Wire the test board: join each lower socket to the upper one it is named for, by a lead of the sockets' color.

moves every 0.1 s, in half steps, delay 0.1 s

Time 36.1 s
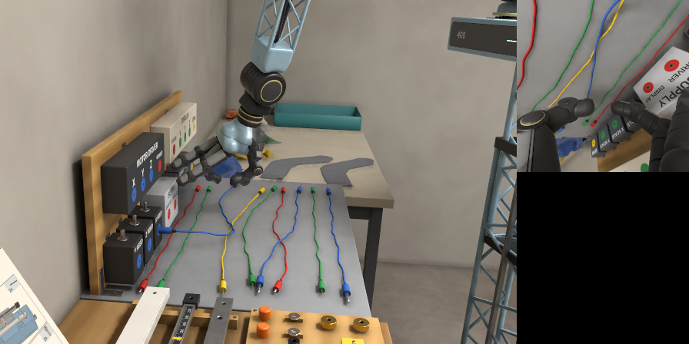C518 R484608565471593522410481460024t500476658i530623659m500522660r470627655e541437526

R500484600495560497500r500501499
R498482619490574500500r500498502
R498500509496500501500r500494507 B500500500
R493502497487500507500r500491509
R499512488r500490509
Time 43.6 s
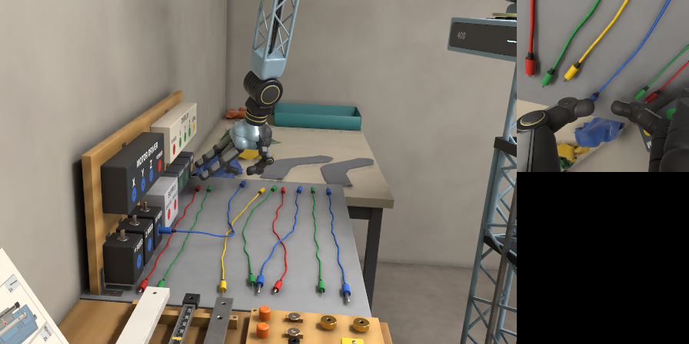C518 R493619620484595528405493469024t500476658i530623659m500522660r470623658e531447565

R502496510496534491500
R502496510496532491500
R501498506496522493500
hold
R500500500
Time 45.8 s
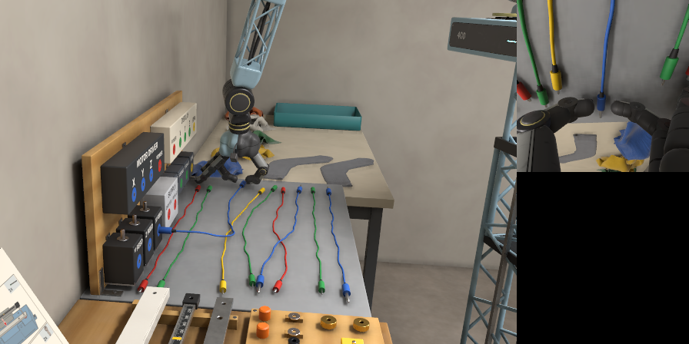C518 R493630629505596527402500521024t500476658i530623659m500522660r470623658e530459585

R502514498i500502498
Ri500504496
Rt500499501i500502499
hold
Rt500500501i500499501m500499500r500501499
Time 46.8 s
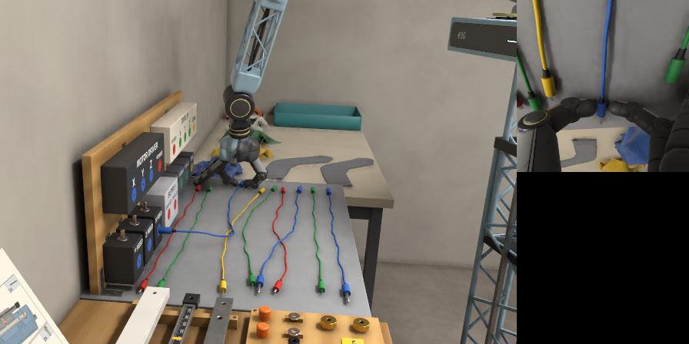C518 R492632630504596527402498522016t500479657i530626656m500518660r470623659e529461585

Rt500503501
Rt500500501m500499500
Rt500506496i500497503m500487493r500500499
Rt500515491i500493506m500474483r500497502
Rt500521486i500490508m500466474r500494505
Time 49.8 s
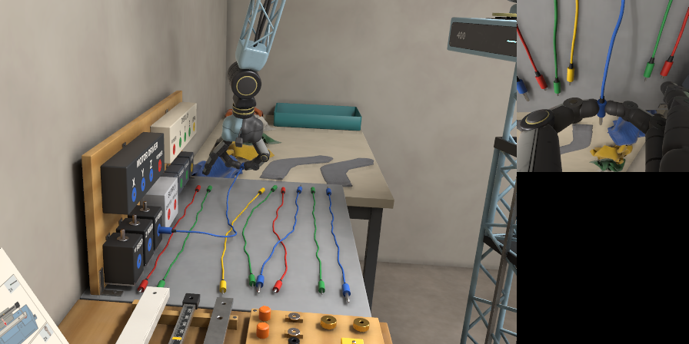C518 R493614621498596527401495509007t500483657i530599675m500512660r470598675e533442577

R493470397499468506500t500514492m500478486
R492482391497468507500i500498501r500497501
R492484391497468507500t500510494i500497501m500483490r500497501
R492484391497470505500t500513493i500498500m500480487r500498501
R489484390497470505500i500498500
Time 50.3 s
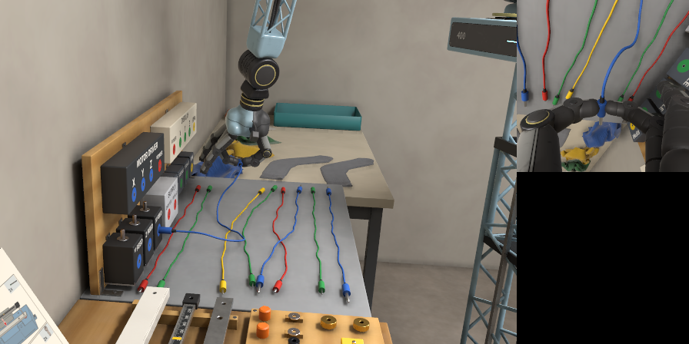C518 R491606594483596523403488480007t500483657i530594677m500513660r470594676e537432555

R490484392497470507500t500511494m500481489
R492484391497470507500i500501500
R492484391495470505500
R490484392495468505500r500501500
R489484396495468505500
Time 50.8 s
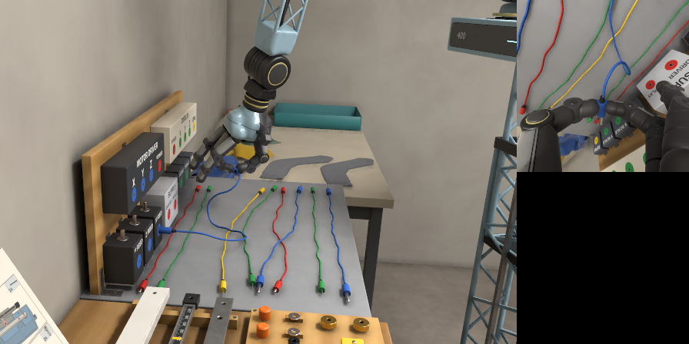C518 R488601565473595514413482454007t500483657i530594677m500513660r470593677e542427536

R490486392495470505500e520488454
R492484391493470504500t500513493m500480487e519488459
R490484392493468504500i500499500r500499500e517488467
R490484394495470503500t500511493m500481488e514488480
R490484394493470504500t500514492i500501500m500478486e511490487
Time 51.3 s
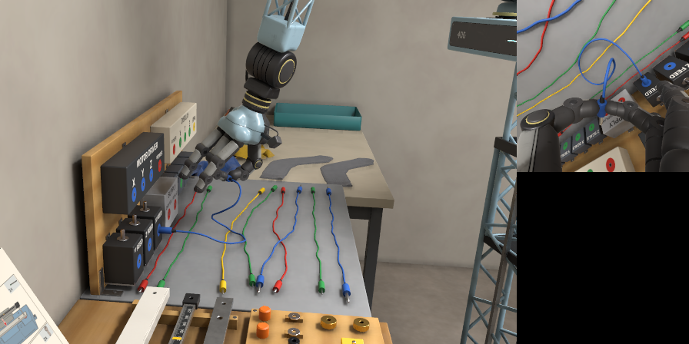C518 R485597536467594501431476432007t500483657i530593677m500513660r470594677e547424524

R490484392493470504500t500516490m500475482r500501499e509490494
R490484392493468504500t500518488m500471479e504492501
R490484394493468504500t500520487m500469476e498494511
R488482394493468504500t500522485m500466473
R485484399492468502500
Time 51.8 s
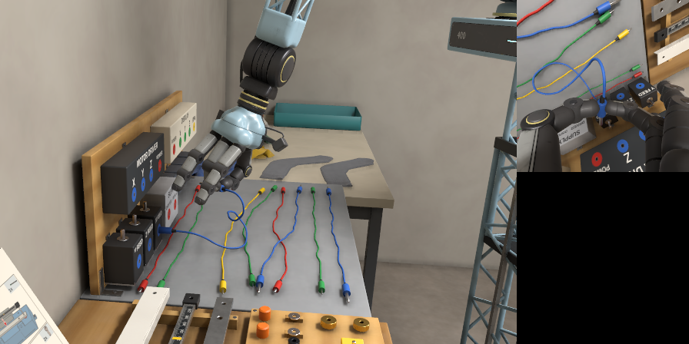C518 R483593506466593487453471416006t500483657i530594677m500513660r470594676e550422522

R479486408490468502500t500523484m500465472
R473490436490472500500t500523485
R469494462492478500500
R464494477492480502500
R463494482492480502500
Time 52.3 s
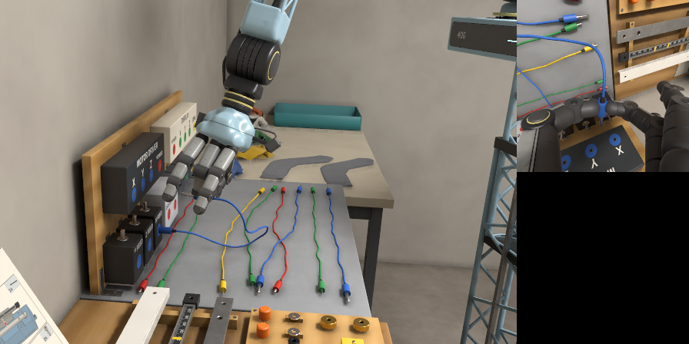C518 R477590485470591473477465409006t500484657i530594677m500513660r470594676e542426538

R459498493492482500500
R456498506492484500500e465568627
R459498511492486502500
R476498503
hold
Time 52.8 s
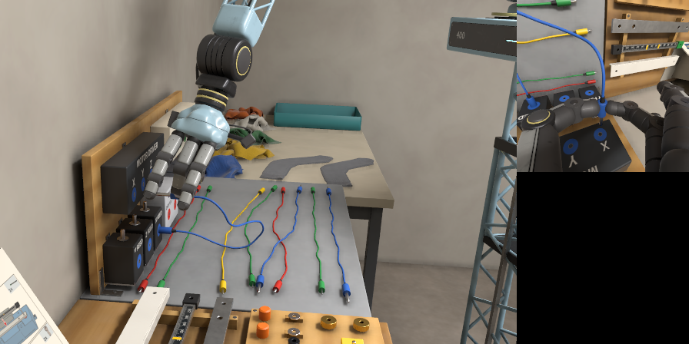C518 R467589483474589464492460408006t500484657i530594677m500513660r470594676e533440567

R500500500498500500500t500521486i500499500m500466474
Rt500518489i500497501m500470479r500496502
Rt500515491i500494502m500474483r500492503
R500500500t500512493m500479487
Rt500511494i500498501m500481489r500498501
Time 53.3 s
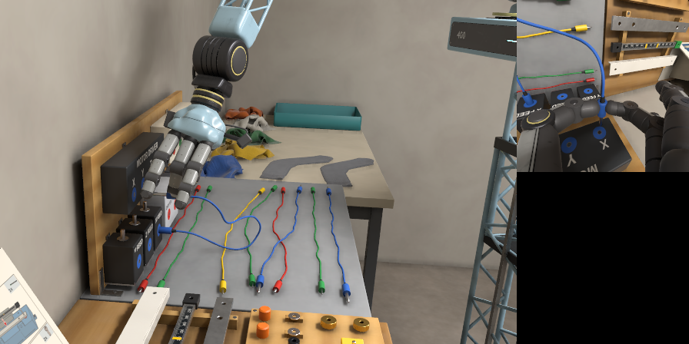C518 R466589483474589462493459409006t500484657i530592678m500513660r470591678e532442570

R496500501i500502499r500503499
R478500503500500498500i500504498r500505498
R462502504499500496500
R462502506499500496500i500503499r500504499
R472500504
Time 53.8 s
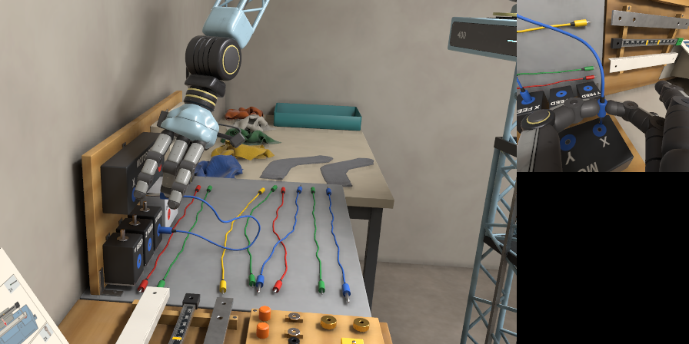C518 R462590484476589462493460409007t500483658i530592677m500513660r470591677e531447574

R482498502
R488500501
R492500502
R496500501
hold
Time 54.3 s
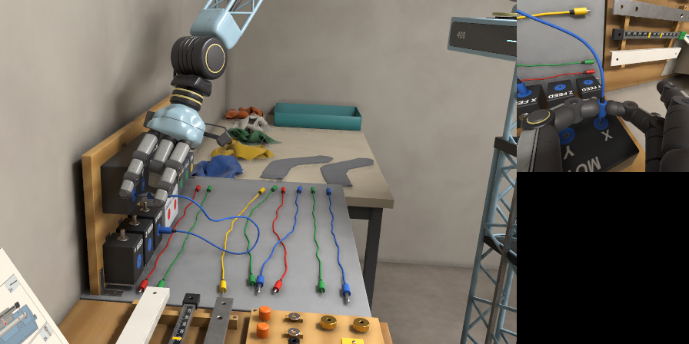C518 R457590484477589462492459409007t500483658i530594677m500513660r470594677e530452577

hold
hold
R494498501
R488498501
R484500502
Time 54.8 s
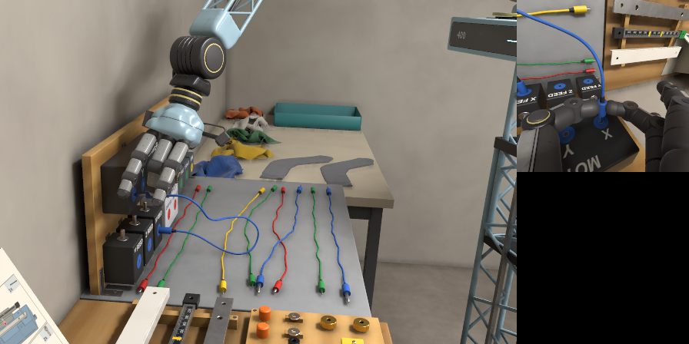C518 R456590484476589462492459409007t500483658i530594677m500513660r470594677e530453577

R482500502
R480498502t500514492i500501500m500478486r500500499
R480498502t500516490m500474482
R478498503t500518488m500471479
R474498504t500520487m500468476
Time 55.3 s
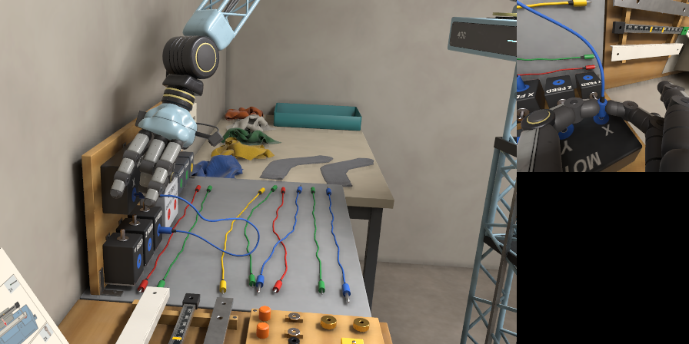C518 R453590484477590462492459409006t500483658i530595677m500513660r470594676e529456578

R470498505t500522485m500466473
R473496506t500523484m500464471
R481496506
hold
hold
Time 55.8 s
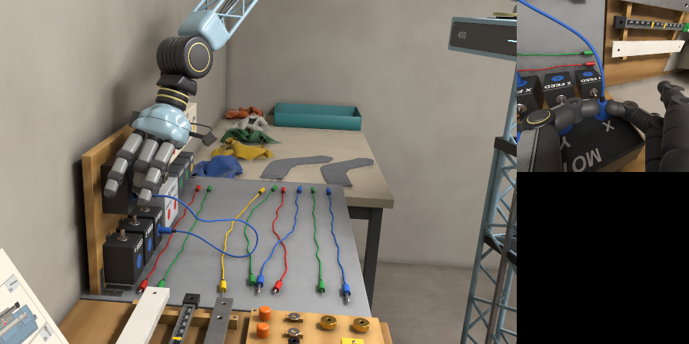C518 R450590485477590462492459409006t500484658i530595677m500513660r470594676e529459579

hold
R493498504t500512493m500479488
R500498502500500500500t500499500m500499500
R502500502m500499500
R502500500t500499500m500500499
Rt500499500m500500499
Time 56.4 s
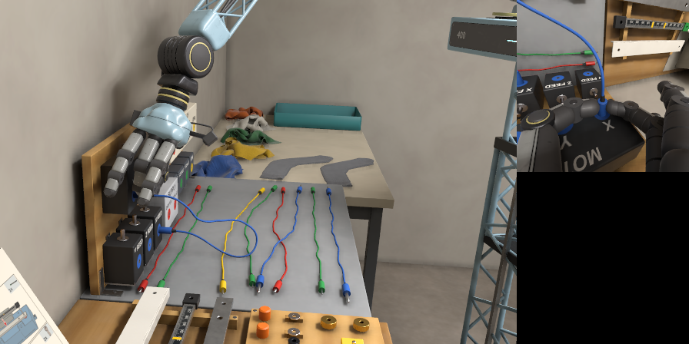C518 R450590485476589462492459409009t500482658i530595677m500514661r470594676e529458579

R502500500t500499500i500502499m500500499r500502499
R513490503t500495500i500505497m500505499r500506498
R528480506t500491500i500516491m500509499r500517491
R546474506505502503500t500493500i500517490m500508499r500520489
R559478505508502506500t500497500i500518488m500504500r500519488
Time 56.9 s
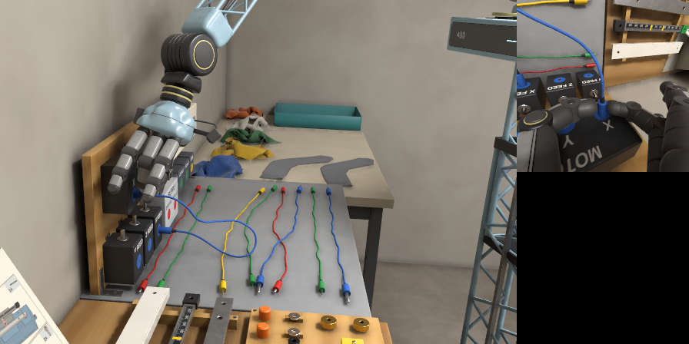C518 R453588486477589462492459409018t500478658i530601674m500519660r470601673e530454579

R555484500510502506500i500515489r500514490e522416442
R543492499509502504500t500501500i500511491m500499500r500509493e519436438
R533496501507502505500e520442426
R533496499508502506500i500503497r500503497e527440410
R538498497510502506500e534444396
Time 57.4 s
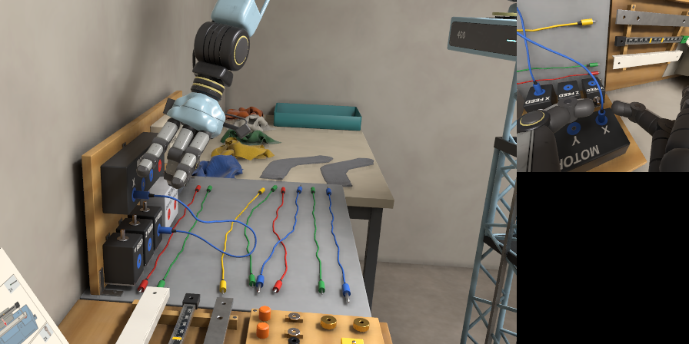C518 R465584486471590468492465407024t500475658i530622659m500523660r470623659e535433563

R537498502509502504500e540446386
R535498509509502502500r500504497
R533498511509502504500
R536500512509502504500r500502498
R537498510507502505500
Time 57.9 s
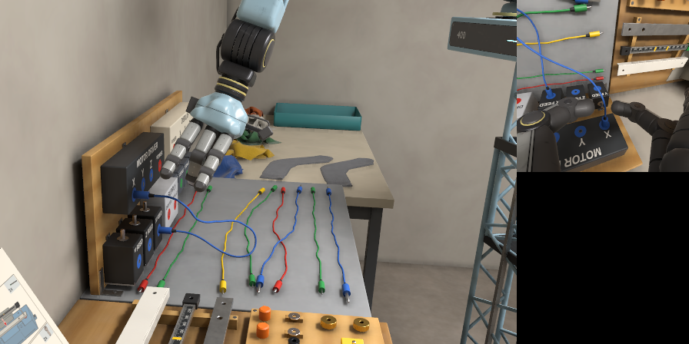C518 R474584488466591475492471405024t500476658i530624657m500522660r470624658e545420536

R543502517509500504500e548484411
R555504537511500504500e549484417
R570508558513500505500e549486425
R571512576512498506500e539494438
R559518589507498505500e523506456
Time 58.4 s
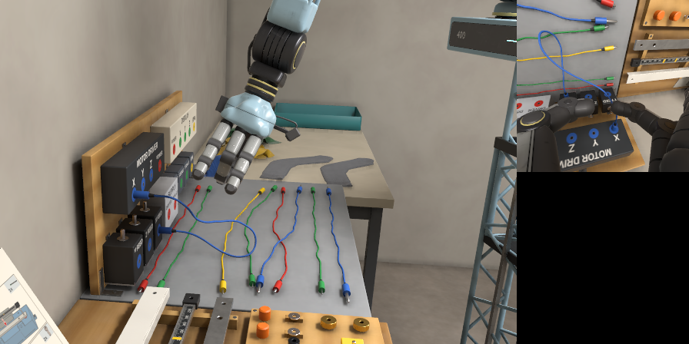C518 R488584496463591482493478403024t500476658i530624657m500522660r470625657e558415513

R540520597503498503500e502514481
R527522603499496504500
R520522606497496505500
R516522607495496503500
R514522606495496503500
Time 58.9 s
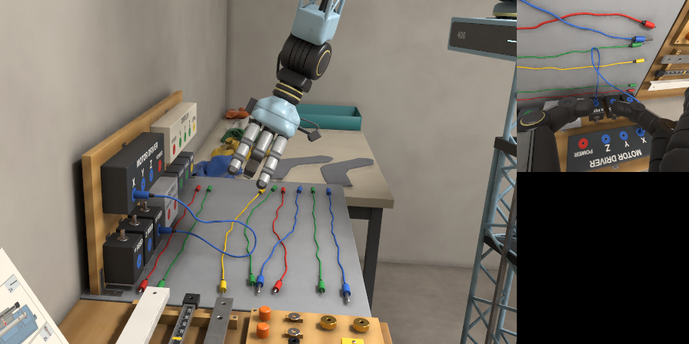C518 R498589521459589482497479402024t500476658i530624657m500522660r470624657e557419510

R514522606495494503500
R512522606495494505500
R509522605495496505500e453540566
R498524601493496504500e455542572
R487526597493496504500
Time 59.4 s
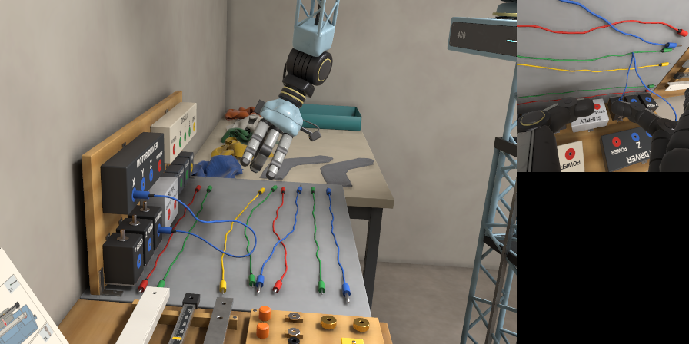C518 R501595549457587475503474403024t500476658i530624657m500522660r470624657e545428526

R474528592495498503500
R464528586495498503500
R456530576495498503500
R448530567495500503500
R440530563495500503500
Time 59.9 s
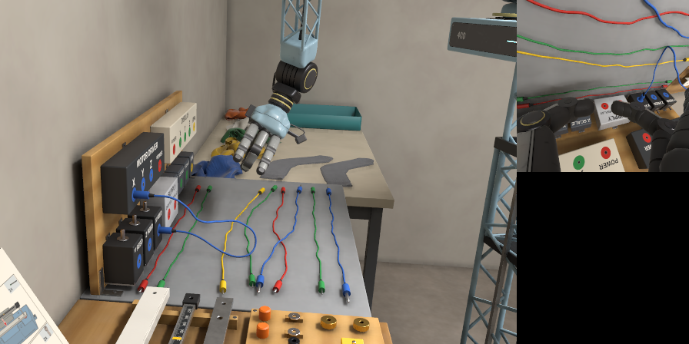C518 R494602573455584469506469405024t500476658i530624657m500522660r470624657e535440547

R439528559495500505500
R439528557495500505500e483550551
R439528555495500503500e485554551
R442528552497500503500
R451522546497500503500
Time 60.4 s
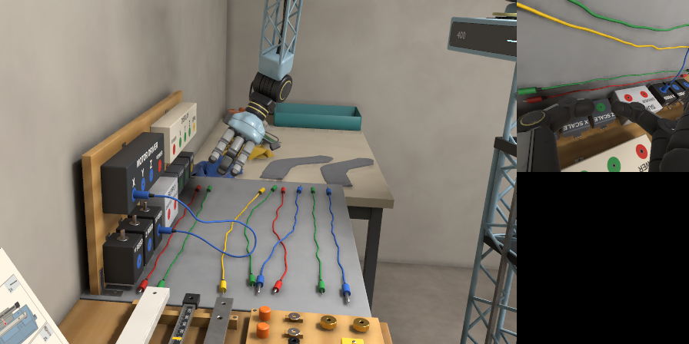C518 R478610588453581465508464407024t500476658i530624657m500522660r470624657e530452563

R473510527
hold
R500498498
hold
hold
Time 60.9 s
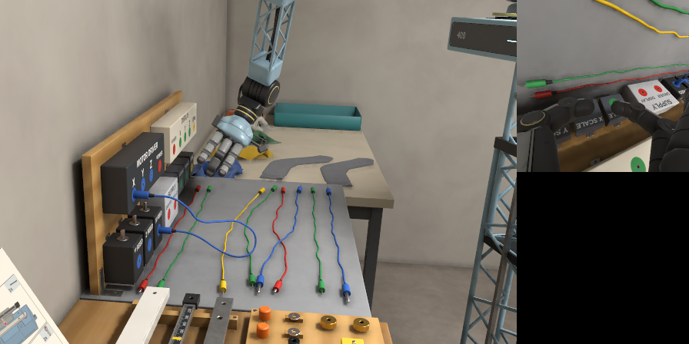C518 R471613595452580463508462408024t500476658i530624657m500522660r470624657e528458569

R498504498
R484520500
R469538501
R467548501
R472546502
